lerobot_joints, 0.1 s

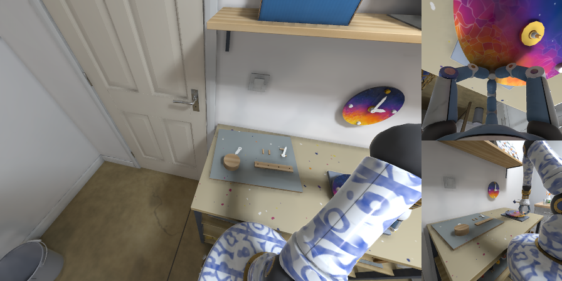R joints 23 35 -36 103 26 50 14, 354 -356 47, 0 0 -100, 8 -100 0, 15, tips 0 -14 132, 14 8 132, -14 8 132. Torso joints 522. Base. Camera 17 171 685, 65 17 -74, 25 -97 0
{"j1.pos": 23.2, "j2.pos": 35.4, "j3.pos": -36.0, "j4.pos": 103.0, "j5.pos": 26.1, "j6.pos": 50.5, "j7.pos": 13.9, "grip.pos": 10, "thumb_x.pos": 0.0, "thumb_y.pos": -14.4, "thumb_z.pos": 131.7, "index_x.pos": 13.7, "index_y.pos": 7.6, "index_z.pos": 132.2, "middle_x.pos": -13.8, "middle_y.pos": 7.9, "middle_z.pos": 132.5, "t1.pos": 522.4, "forward.pos": 0.0, "left.pos": 0.0, "turn_left.pos": 0.0}

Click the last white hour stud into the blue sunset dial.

{"j1.pos": 21.9, "j2.pos": 33.8, "j3.pos": -36.8, "j4.pos": 102.9, "j5.pos": 25.0, "j6.pos": 51.9, "j7.pos": 15.3, "grip.pos": 16, "thumb_x.pos": 0.0, "thumb_y.pos": -19.4, "thumb_z.pos": 131.7, "index_x.pos": 17.4, "index_y.pos": 9.4, "index_z.pos": 132.2, "middle_x.pos": -17.6, "middle_y.pos": 9.8, "middle_z.pos": 132.4, "t1.pos": 522.5, "forward.pos": 0.0, "left.pos": 0.1, "turn_left.pos": 0.0}
